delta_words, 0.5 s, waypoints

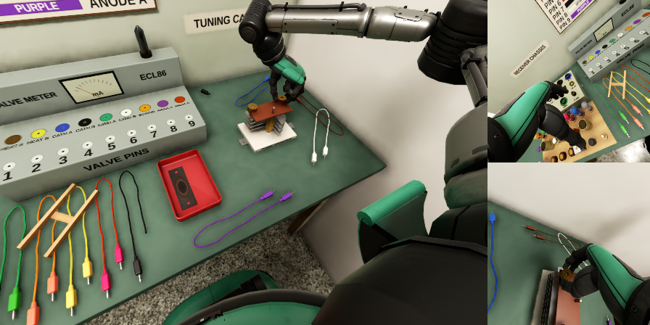R 135 358 490, -1 100 2, 99 1 14, 19, tips 14 29 124, 24 63 125, 6 64 125, -10 43 56, -22 41 51. L -454 190 -25, 0 100 0, 46 0 -89, 96, tips 15 12 123, 21 -106 124, 4 -106 125, -13 -107 122, -28 -104 102. Base. Head -28 47. Camera 1261, 6 81 58, 100 -7 0

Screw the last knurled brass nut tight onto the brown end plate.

R right 0 ccw 30 open 8t500497500i500504500m500504500r500499500l501500500 L right 0 B500500500
